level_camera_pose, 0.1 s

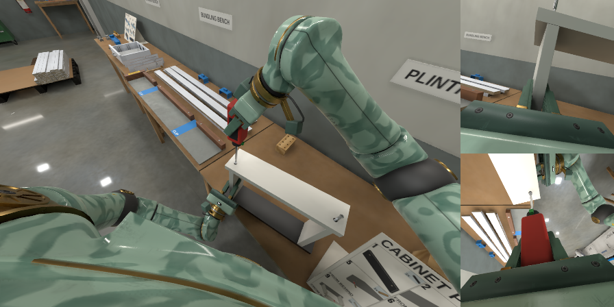R 11 258 302, -43 86 27, -56 -2 -83, 42. L 21 531 299, 52 -38 77, 83 0 -56, 18. Base. Head 21 51. Camera 676, 0 78 63, 100 0 0
R503564326457586527444498417042 L505633325552462577583500444018 B500500500 E500500

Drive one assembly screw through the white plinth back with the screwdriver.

R503566326458586528442498419032 L505633325552462577583500444000
